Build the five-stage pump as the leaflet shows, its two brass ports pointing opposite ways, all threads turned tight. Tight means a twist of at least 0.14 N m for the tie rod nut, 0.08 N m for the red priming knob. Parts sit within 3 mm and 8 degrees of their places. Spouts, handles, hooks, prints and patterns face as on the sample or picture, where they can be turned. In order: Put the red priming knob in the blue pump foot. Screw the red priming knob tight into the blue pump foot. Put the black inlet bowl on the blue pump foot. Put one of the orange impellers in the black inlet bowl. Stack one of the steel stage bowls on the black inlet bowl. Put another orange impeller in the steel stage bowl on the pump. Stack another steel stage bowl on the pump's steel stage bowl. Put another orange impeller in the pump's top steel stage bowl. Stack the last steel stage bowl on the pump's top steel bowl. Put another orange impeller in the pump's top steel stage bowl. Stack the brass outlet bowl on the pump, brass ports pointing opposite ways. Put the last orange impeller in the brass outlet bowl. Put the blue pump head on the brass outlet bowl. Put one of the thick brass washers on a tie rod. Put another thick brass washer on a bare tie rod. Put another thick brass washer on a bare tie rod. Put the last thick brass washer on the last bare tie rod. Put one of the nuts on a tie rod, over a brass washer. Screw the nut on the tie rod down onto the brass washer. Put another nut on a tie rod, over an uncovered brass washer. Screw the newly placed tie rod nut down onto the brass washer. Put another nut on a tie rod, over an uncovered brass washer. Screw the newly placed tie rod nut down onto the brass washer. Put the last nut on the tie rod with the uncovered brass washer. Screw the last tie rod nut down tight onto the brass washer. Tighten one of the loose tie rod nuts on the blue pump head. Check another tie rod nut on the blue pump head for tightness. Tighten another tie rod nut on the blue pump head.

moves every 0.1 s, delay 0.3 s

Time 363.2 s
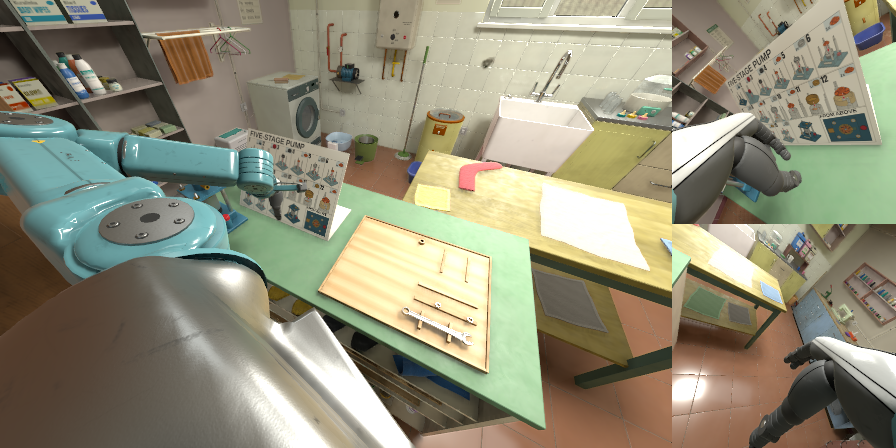C545 R631581192500600500592500539096t515488623i521606624m504606625e573541120 L459609372500600500522500402010t515472624i515436625m507457574e398538321 E553545

L553510479500512499500
L552510478500511499500
L551510478500511500500
L551510478500512500500
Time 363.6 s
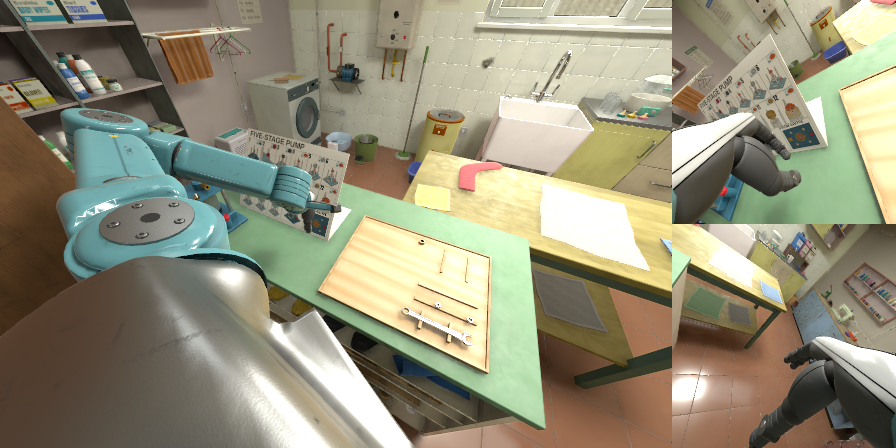C545 R631581193500600499592500539096t515488623i521606624m504606625e573541120 L481614363500600500504500400010t515471624i516436625m507456574e410542336 E553545

L552510478500512500500
L552510477500512500500
L551510477500512499500e554511513
L550510476499512499500
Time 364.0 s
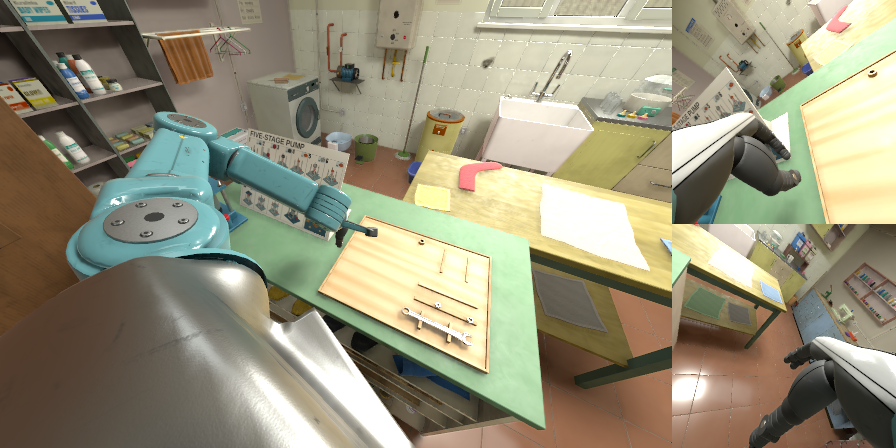C545 R631581193500600499592500539096t515488623i521606624m504606625e573541120 L503618354500600500487500401010t515471624i516436625m507456574e430548349 E553545

L550510476500512500500
L550510475500512500500
L550510475500511499500
L550509474500511499500e549509492
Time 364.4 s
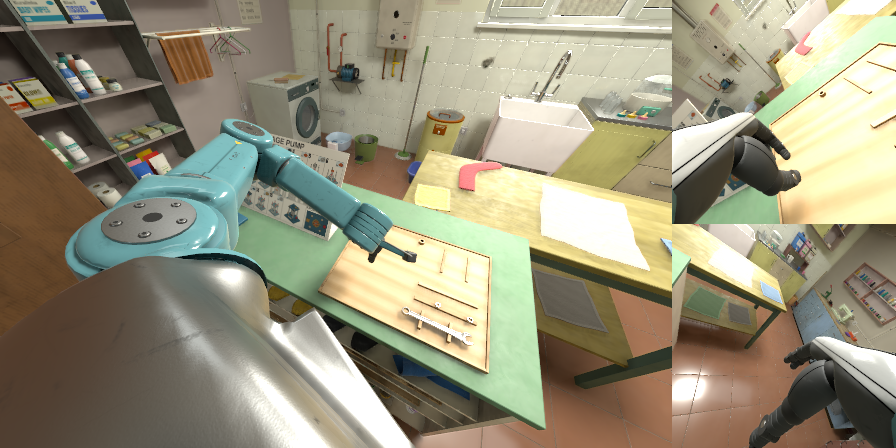C545 R631581192500600499592500539096t515488623i521606624m504606625e573541120 L525622344500600500470500404010t515471624i516436625m507456574e453554355 E553545

L550510473500512500500e549507489
L549510473500512500500e546507486
L546512474500511499500e540509484
L541514476499510499500
